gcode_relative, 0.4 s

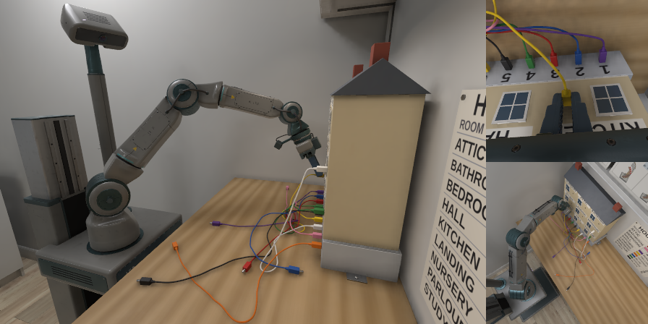R 669 310 1011, 47 0 -88, -1 100 0, 11. Base. Camera 680 -522 1268, -31 91 -26, 95 32 -2

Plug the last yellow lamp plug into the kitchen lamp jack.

G91 G1 X5.5 Y0.0 Z0.1 A0.0 B0.2 C-0.2 S0.0
M100 (base) -0.3 0.0 0.0
